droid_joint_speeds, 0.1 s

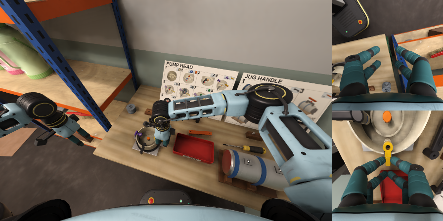R joints 86 14 -105 102 -96 78 -74, 373 10 67, -1 -4 -100, 96 -29 0, 8, tips 19 -11 131, 19 13 131, -19 6 130, -19 -7 130. L joints 63 94 -72 124 86 -81 -89, 357 387 126, 0 0 -100, 49 87 0, 32, tips 19 24 131, 19 -24 131, -19 -24 131, -19 24 131. Torso joints 723. Base. Camera 130 2 598, 64 0 -77, 0 -100 0

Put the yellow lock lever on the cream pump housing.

[-0.01, -0.03, 0.00, -0.03, 0.00, -0.01, 0.00, 1.00, 0.000, 0.000, 0.000, 0.000, 0.000, 0.000, 0.000, 0.000, 0.000, 0.000, 0.000, 0.000, 0.00, 0.00, 0.00, 0.00, 0.00, 0.00, 0.00, 0.72, 0.000, 0.000, 0.000, 0.000, 0.000, 0.000, 0.000, 0.000, 0.000, 0.000, 0.000, 0.000, 0.000, 0.000, 0.000, 0.00]
